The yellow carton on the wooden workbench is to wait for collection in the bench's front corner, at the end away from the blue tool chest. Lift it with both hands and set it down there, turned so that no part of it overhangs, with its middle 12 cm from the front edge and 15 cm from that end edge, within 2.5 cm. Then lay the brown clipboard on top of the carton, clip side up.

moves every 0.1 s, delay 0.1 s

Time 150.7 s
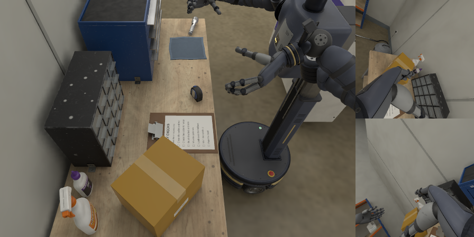C553 R526628490516509402408465482096t515488623i521606624m504606625r487607622l472604602e579671600 L537615388410520539529460587096t515512623i521394624m504394625r487393622l472396602e644627345

hold
Lt507496501i500497499m500499500
Lt537474501i501491496m500491499r500496499
Lt558443487i503475486m500478495r499487495l497496497
Lt551418467i505470479m500461483r497472485l494491493
Lt511411453i505470475m500464479r496469480l490484486
Lt486437463i503484485l491484485
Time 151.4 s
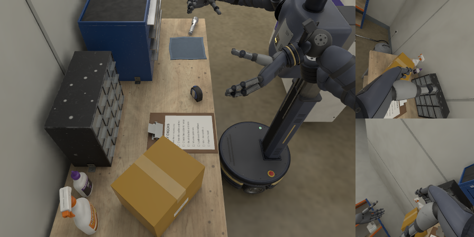C553 R526628490516509402408465482096t515488623i521606624m504606625r487607622l472604602e579671600 L537616388410520539529460587074t574461612i524373613m504370620r486379616l470394601e644627345

Li501495495m501491491r498491492l494492492
Lt488491496i500501500m501498498l497497497
Li499519511m500511508r500504503l499500500
Lt501502502i497541511m500537517r501523513l501508505
Lt504505503i497552501m500553510r503547512l504528509
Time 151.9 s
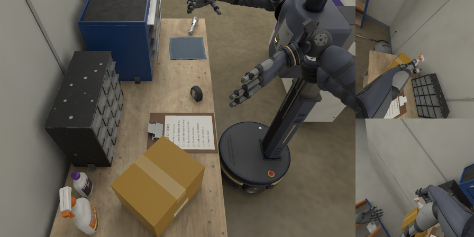C553 R526628490516509402408465482096t515488623i521606624m504606625r487607622l472604602e579671600 L537616388410520539529460587021t559399576i526371610m504354609r483361603l461382591e644627345

Lt505505503i498539492m500550498r503552503l506543503
Lt504503501m500531494r502537494l505536495
Lr501517494
Lt501501500i500501499m500506498r500506497l501506497
Lr500503498l501504497
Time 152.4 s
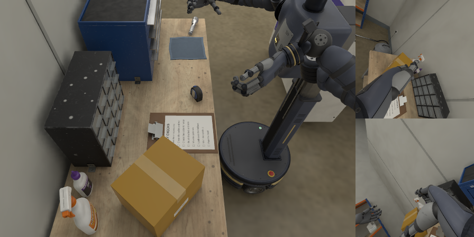C553 R526628490516509402408465482096t515488623i521606624m504606625r487607622l472604602e579671600 L537616388410520539529460587000t565404579i523419605m504414613r487419608l467428593e644627345

R499502493499498497500 L495502494499502498500r500502498l501503498
R496504481498495494500 L488505484499505496500t500500501
R493507467497492490500 L477508473497508494500
R491511455497490486500 L468513463495511494500
R490513448498489484500 L461517457493513496500
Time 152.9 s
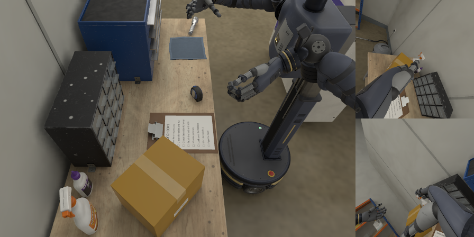C553 R524630480526503404407475474096t515488623i521606624m504606625r487607622l472604602e569675590 L530618380416528547534461585000t565404580i523419605m504416611r487421606l469432591e643629345

R490513445499490484500 L458519454490513498500
R492513445501492485500 L457520456488512500500
R493513446503493487500 L457519458486511502500
R494514446505495488500e475490461 L456520459484510503500
R494516446506497490500e477486461 L455520460483508503500
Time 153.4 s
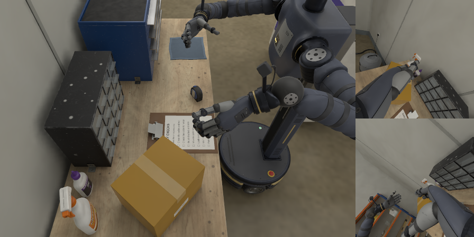C553 R520637453541494409409499459096t515488623i521606624m504606625r487607622l472604602e555676571 L509628359428539558552476582000t565404580i523419605m504416611r487421606l469432591e632634342

R494516446506499492500e481487460 L454521460482507502500
R495517447507501495500e484488458 L455520460480506501500
R496519448507502498500 L456520460478504499500
R497520449506503501500 L457520461477503498500
R497521449504503505500 L458520462475503495500
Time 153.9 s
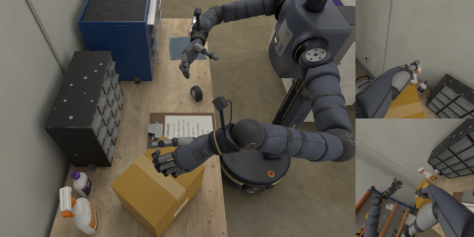C553 R518648420543500410411516458096t515488623i521606624m504606625r487607622l472604602e544670543 L483642334436560548565508576000t565404580i523419605m504416611r487421606l469432591e599649343

R498522449503503508500 L460519464472502492500
R500521454501503509500e500495460 L465515470473502492500
R501519461500503509500e500490468 L473510476477501492500
R501515470499502509500e502494473 L481506483481500493500
R501512477499501508500e503497478 L487504488485499494500
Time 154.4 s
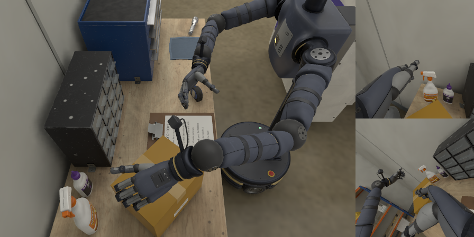C553 R517659394539509408408504462096t515488623i521606624m504606625r487607622l472604602e544667522 L464652316448584518572531563000t565404580i523419605m504416611r487421606l469432591e574646355

R500507486500501505500e503499487 L492502493490499496500
R499503495e502502494
R499501500e501502499
Re500501500
hold
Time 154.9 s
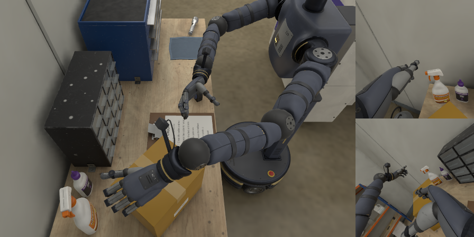C553 R517662389537511408407498462096t515488623i521606624m504606625r487607622l472604602e545667518 L461653313452588508573534559000t565404580i523419605m504416611r487421606l469432591e570644358

L500500500
hold
hold
R500503500e500504500 L500503501e502503499
R500510501e500510500 L500509501e502510499
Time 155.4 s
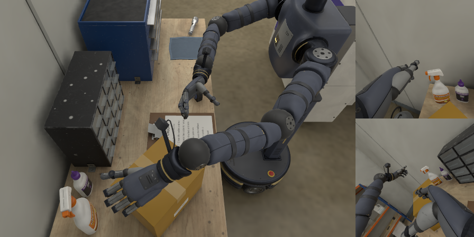C553 R517663389537511408407498462096t515488623i521606624m504606625r487607622l472604602e545667518 L461654313452587508573535559000t565404580i523419605m504416611r487421606l469432591e570645358

R500516501e500516500 L501515500e501517499
R500521500e500520500 L500522500e501521499
R500526500e501524500 L500527499e502524499
R500524500e501522500 L500523500e501522499
R500520500e500519500 L500519501e500520500
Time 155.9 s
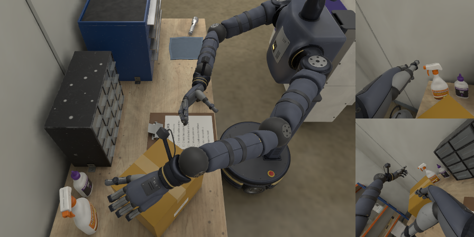C553 R517675389537511408407499462096t515488623i521606624m504606625r487607622l472604602e545679519 L461665312452587508573535559000t565404580i523419605m504416611r487421606l469432591e571656357

R501519501e500519500 L500518501e500520500
R501518501e500519500 L500518501e500519500
R500518500e500519500 L500518500e500519500
R500519500e500520500 L500519500e500520500
R500519500e500520500 L500519500e500520500
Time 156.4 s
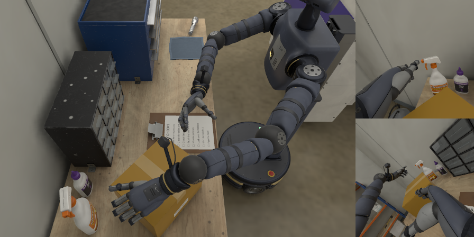C553 R517686389537511408407498462096t515488623i521606624m504606625r487607622l472604602e545689518 L461676313452587508573535559000t565404580i523419605m504416611r487421606l469432591e571667358

R500519500e500520500 L500520500e501520500
R500520501e500520500 L500520501e501521499
R501520501e500520500 L501520500e501521499
R501520500e500519500 L501519500e500520500
R500516500e499518500 L500516500e499518500
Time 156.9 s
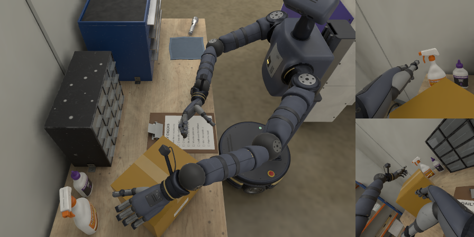C553 R517696389537511408407498462096t515488623i521606624m504606625r487607622l472604602e545698519 L462686313452587508573535559000t565404580i523419605m504416611r487421606l469432591e571676357

R500510500e499514500 L500510501e498513501
L500503501
hold
hold
hold
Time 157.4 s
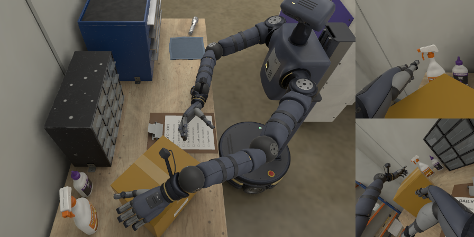C553 R517699389537511408407498462096t515488623i521606624m504606625r487607622l472604602e545704518 L461690313452587508573535559000t565404580i523419605m504416611r487421606l469432591e570681358

hold
R501498495500502500500 L501506499
R499495492499505500500 L502512498
R496497490 L502520498501500498500
R492499490500502500500e500490490 L501525500502500496500
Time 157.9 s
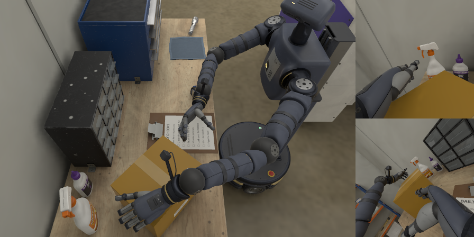C553 R516698386533511406406498466096t515488623i521606624m504606625r487607622l472604602e547708514 L462695312453588508573533560000t565404580i523419605m504416611r487421606l469432591e571683357

R492500492e497484492 L501522504503500495500
R494500494e497485494 L503516506503500495500
R495500495 L507507508504500493500
R496499495 L510501510505500491500
R496499494 L510498517506500489500
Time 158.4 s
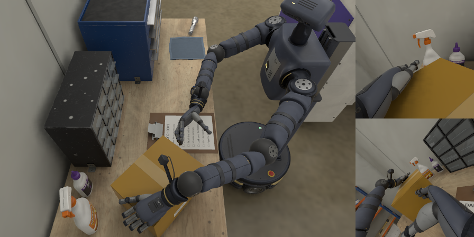C553 R513698382533510406406498467096t515488623i521606624m504606625r487607622l472604602e546701510 L465702315464592514576520561000t565404580i523419605m504416611r487421606l469432591e571684358

R495500494 L509498522506500489500
R496500493 L505498521504500493500i500502500
R498499493 L503498516
R500498494 L501498513i501504499
R502496494i500506498m500504500 L500497513
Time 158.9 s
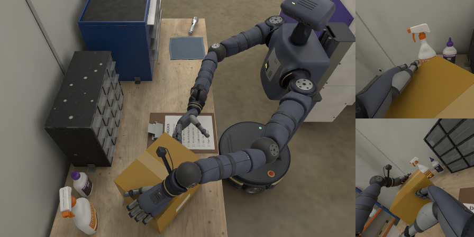C553 R510698379531511406405498468096t515488623i520599626m504601626r487604622l472604602e547697506 L469702322474595520577508563000t565404580i522414606m504416611r486420606l467426592e571683357

R504492495i501509497m500507499 L499492513i501508499
R506487495i501512496m501510499r501506499 L498486512500501500500i501510499r501503500l501507498
R507480495i503515495m502512498r501507498 L498479512i501511498m501501500l502508498
R510476495i503517494m502513498r501508498 L499475512i501513497m501502500r501504499l502509498
R511478495i504518494m503514498 L500476512i501514497r500505499l502510497
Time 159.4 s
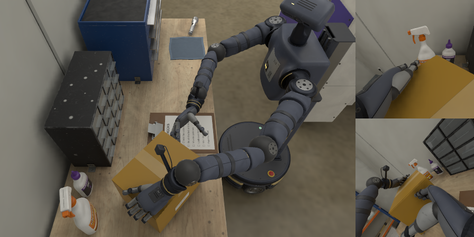C553 R508692379529511405404500471096t515488623i519598627m502601626r487604622l472604602e546694506 L469697322476595521578506563000t565404580i522412606m505414611r487419607l467425592e569679359

R512483495i504519493m503514498r502508498 L499480512i501515496l502511497
R512489494i505519493m503514498 L498487513i501517496m500503500r500505498l502512496
Ri505518492m504513497r502506498 Li501518495r501505498l503512496
Ri505518492 Li501519495m500503499l503513496
Ri505518492m503512498 Li502520494l503513496
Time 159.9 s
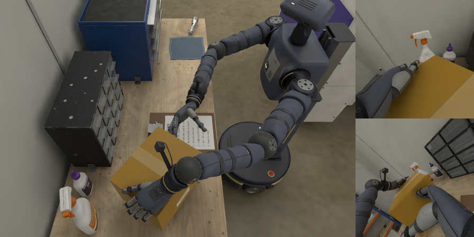C553 R507688380527511404404500473096t515488623i520603625m504606625r488608621l472604602e546693507 L469693321476595521577505563000t565404580i522413606m505416611r487422605l468429591e568677360

R518497491i505517492 Li502521494
L497491516i501521493
Rr500501499 Li501522493l502511495
Rm502509499r499497501 Li501523492m500501500
Ri506515493r499496501 Li501524491r500501500
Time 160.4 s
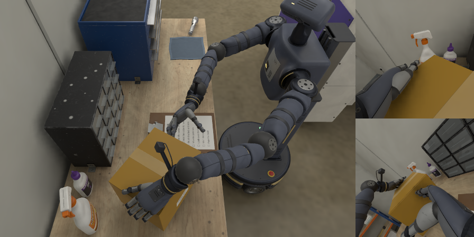C553 R505690380526511404403502474096t515488623i520606624m504609624r489611620l472604602e546695507 L469693321476595521577505564000t565404580i522414606m505417611r487424605l469432591e568676360

Rm502507500 Li501524491m501500500
Rm502506500r499498501 Li501525490r500500501
Ri508512494m502504500 Lm500499500r500499501l501509496
Li501525490
Rm503504499 Li501525490r500498500l501508497
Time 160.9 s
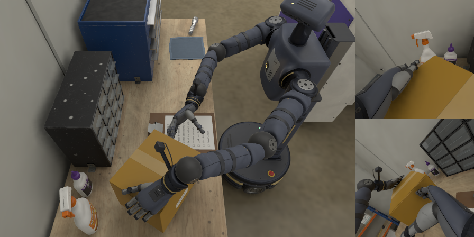C553 R505692380526512404403504475096t515488623i519606623m503608626r487607622l472604602e546696506 L469693321475595521576506564000t565404580i523415605m505417611r487423606l468433590e568676360

Ri509513494m503505499
Ri510515494
Ri510516494 Ll501507497
Ri509516495m502512498 Ll501506497
Ri508514495m501513497r500502499
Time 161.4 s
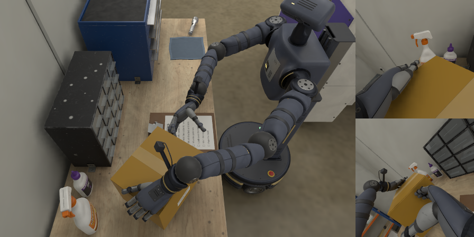C553 R506688380527511404404500473096t515488623i521601624m506601626r488605622l472604602e546694507 L469693321475595521576506564000t565404580i523418605m505417611r487422606l468433591e568676360

Ri507512496m500514497
R519497491i507511497m499515497r499503499 L500492515498502502500l501505498
R520496491i506510498m499517496r499505499 L504492513498500502500
R522496491499492502500i506508499m498519496 L510492510498498502500
R525496490499491502500i505507499m498520496r499506499 L518493506498496502500
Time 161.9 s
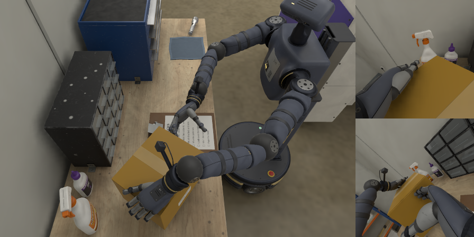C553 R508688379528511405404500472096t515488623i522598625m505601626r487604622l472604602e546693507 L471693320474595520574506567000t565404580i524418605m505417611r487422606l468433591e571678357

R527496490i504506499m498520495r500506499 L527494503498493501500l502505498
R529497489498492501500m499521495 L534493501498490501500
R531497488498490502500i503505499m500521495r502505499 L539493500498489501500l501504498
R530496488499490502500i502504499m500521495r502504499 L542494500499488501500l501503498
R530496487499491502500m501521495r502503499 L543494500499488501500l500503498
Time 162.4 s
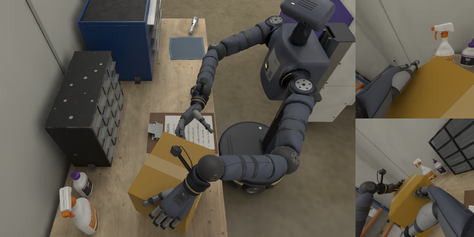C553 R514688377533512406406500467096t515488623i523599626m503604625r487608622l472604602e546694507 L488693314471595514559506581000t565404580i525419605m505416611r487422606l469433591e586682348

R531496486498491502500i502503499r501501499 L541494500498489501500
R531497486498491502500i502501500m503520496r500497500 L538495501498490501500l500502499
R528498487i501499501 L532497504499492501500l500501500
R526501489498492502500i500497501m504513498r500497501 L524501506499495500500i498520491l500499500
R524505490i499496501m509505501 L515506508499498500500l499497501
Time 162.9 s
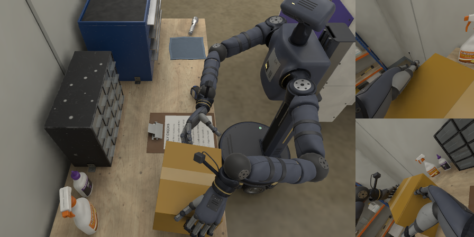C553 R521690374536512408407500463096t515488623i522604625m497622620r488607621l472604602e547695504 L510693307468595506536506593000t565404580i524421605m505416611r487422606l469435589e609681341

R521508492i500494501m510499502 L507509509499500501500l499497502
R521511493i500495501m511496503 L501512510i499518491l499497501
R520510493i499494501m509492504 L497511511i500517491
R520509493498492501500i499494502m509486507 L497509511i500516491l500499500
R521506494i499494502m509481508 L497506509i501515492
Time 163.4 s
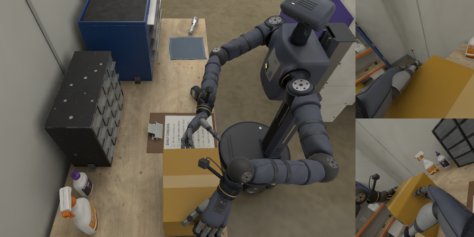C553 R521697373536512408407500463096t515488623i522597626m501628618r488607622l472604602e549700503 L513700307468595505533506594000t565404580i522422605m505416611r487422606l468431591e614680341

R521503494i499505499m507477509 L498503504
Ri500510497m503477508 L498501499i501514493
Ri500511497m502474508 L498499495i501512494
R518497496m501475505 L498495493
R511497503m500480502 L497488492i501508497
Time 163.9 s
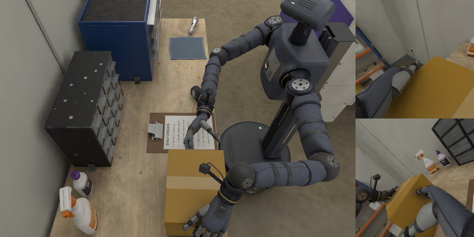C553 R523698373539511409408499461096t515488623i522605624m509603627r488607622l472604602e549699503 L513702303468595505535506593000t565404580i523431600m505416611r487422606l468431591e614680341

R505497515m499488500 L498477494
R504497528m498504499 L499463499i500499501
R506497533m498512499 L500457505i499490505
R506496529m498513498 L501460509499500500500i499488506
R504496520m497507499e496505521 L501471508i500489505
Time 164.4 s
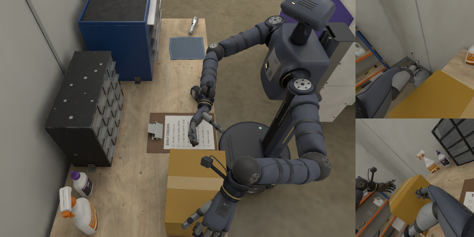C553 R526697384542511410409499458096t515488623i521606624m507601627r488607622l472604602e545701513 L513686303468594505536507593000t565404580i523430602m505416611r487422606l468431591e608680341

R502498509m497503499e497498510 L501487504i500492502
Re498496502
L500500499i500498500
hold
hold
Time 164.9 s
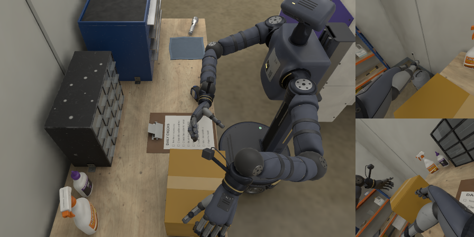C553 R527696387543511410410498457096t515488623i521606624m504606625r488607622l472604602e544702519 L513681304468595504536508593000t565404580i523420605m505416611r487422606l468431591e604680342

hold
R501499500
L500500501
hold
L500499501
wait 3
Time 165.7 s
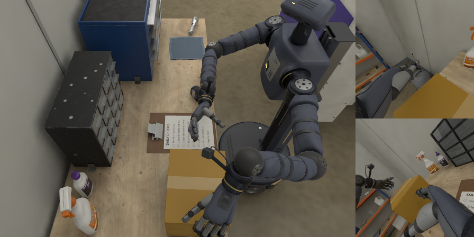C553 R527696387543511410410498457096t515488623i521606624m504606625r488607622l472604602e544702518 L513680304468595504536508593000t565404580i523420605m505416611r487422606l468431591e604680342

Lt506507504i500498505m500499501
Lt512533521i499491515m500496504r500498503l500499502
Lt498565538i498481519m499487511r500488511l502491510
Lt463587540i498476512m499484512r500481514l503475513
Lt447574524i499486504m499486508r500477511l503469508
Lt452547507m500493503r501486505l502475500
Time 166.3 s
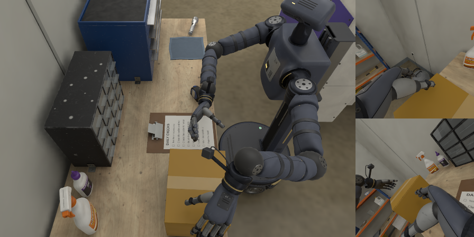C553 R527696387543511410410498457096t515488623i521606624m504606625r488607622l472604602e544702518 L513680304468595504536508593064t554477623i521395624m504401623r487406619l470413604e604680342

Lt475523497m500494501l501489498
Lt488510497m500496501r500497500
hold
Li500497499r500498500l501500500
hold
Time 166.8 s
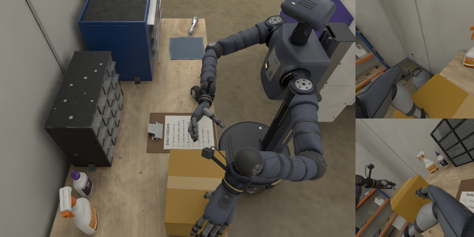C553 R527696387543511410410498457096t515488623i521606624m504606625r488607622l472604602e544702518 L513680304468595504536508593096t515512623i521397625m504394625r487394621l471396602e604680342

hold
hold
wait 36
R499495510500504500500e503515507 L497497513497504497500
R498489522500508500500e506528515 L494493527494508495500
R495486536500511500500 L492489542491511492500
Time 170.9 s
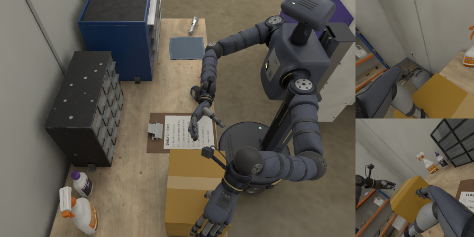C553 R527696388541511409409498459096t515488623i521606624m504606625r488607622l472604602e545705520 L513680306469595504538509592096t515512623i521394624m504394625r488393621l472395602e604680342

R493485545499512500500 L491488552488514490500
R492486550499512500500 L491490558486517489500
R492488551500511500500 L491492560485518489500
R492490552500510500500 L493495560483518489500
R492492552500509500500 L494498559481518490500
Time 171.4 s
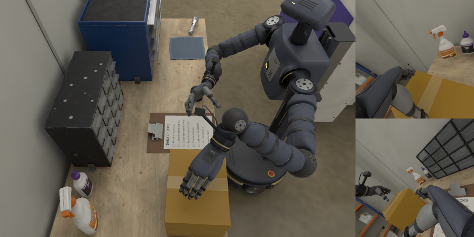C553 R522688412519511403402498480096t515488623i521606624m504606625r488607622l472604602e549719535 L509675333485598486564520574096t515512623i521394624m504394625r488393621l472395602e596680344

R492493553500509500500 L496502556480518491500
R492495553500508500500 L499506552480518491500
R492496552500507500500 L501510547480518491500
R492496552500507500500 L502515543480519491500
R492497553500507500500 L504522538480518491500
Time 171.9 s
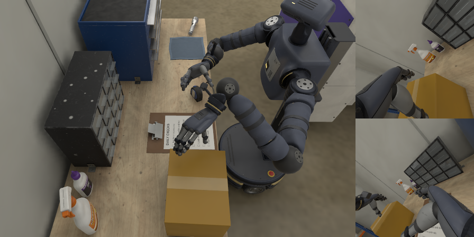C553 R517685442502511401400498498096t515488623i521606624m504606625r488607622l472604602e554723557 L508676362491588453588529538096t515512623i521394624m504394625r488393621l472395602e587680348

R492498553500507500500e518493546 L506527533481518491500e501500500
R491498552500506500500 L509534526481518489500e507500498
R492498551500506500500 L511539517482516488500e509503495
R493499545500505500500 L510542506484513488500
R494500538500504500500 L509539497486510488500
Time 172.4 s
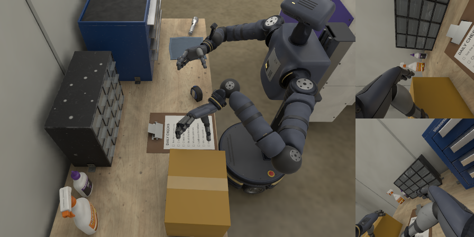C553 R512683471489511401401498511096t515488623i521606624m504606625r488607622l472604602e565719582 L511692377485567427598517496096t515512623i521394624m504394625r488393621l472395602e587681347

R494500530500503500500 L507532492490506490500
R496499522500503500500 L505523489493503493500
R498500512 L502512486496501497500
L500504482
L497501476
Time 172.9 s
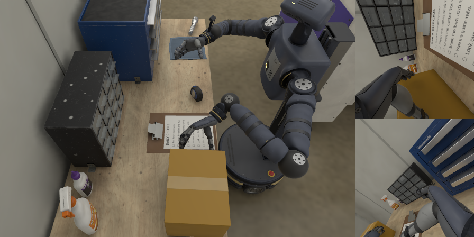C553 R510683486483511402401499517096t515488623i521606624m504606625r488607622l472604602e574715593 L515707372486554417599500484096t515512623i521394624m504394625r488393621l472395602e595684344

L496500473500499500500
L496499475500498500500
L495500476500498500500
L495500478500498500500r498501501
L496500481501498500500t497499500
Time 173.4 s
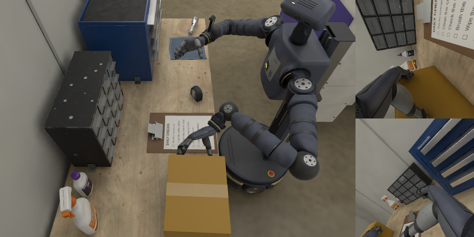C553 R510683486483511402401499517096t515488623i521606624m504606625r488607622l472604602e574716593 L512707361488554417599500485096t517513623i521394624m504394625r489392621l472395602e601683343

L498500485r498502501
L499501490500499500500
L500501498t496498500
L500500506r498503501
L500497517t499499500
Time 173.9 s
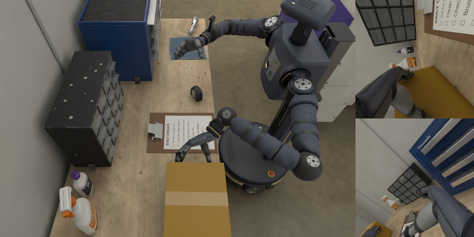C553 R510683486483511402401499517096t515488623i521606624m504606625r488607622l472604602e574716593 L511707356490554417599500488096t514512623i521394624m504394625r487393622l472395602e602683343

L500494523t501501500r500500499
L500496517t502501500r501499499
L500498506
hold
hold
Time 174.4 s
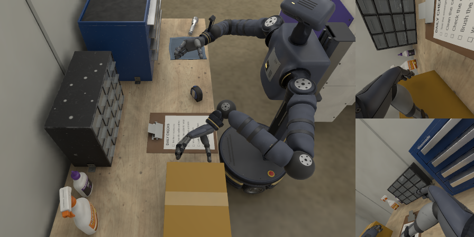C553 R509683486483511402401499517096t515488623i521606624m504606625r488607622l472604602e574716593 L511705363490554417599500487096t515512623i521394624m504394625r487394621l472395602e597684344

hold
hold
L500500500
hold
hold
hold
